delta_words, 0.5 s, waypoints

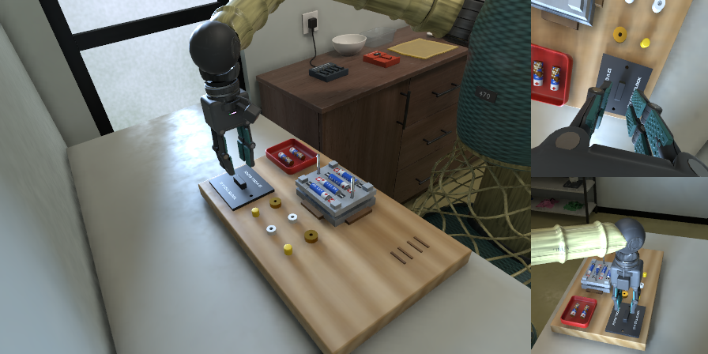R -107 393 603, 0 100 0, -85 0 -52, 35. Camera 504, -7 60 80, 99 11 0

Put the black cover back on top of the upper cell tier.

R left 2 down 49 tipaway 0
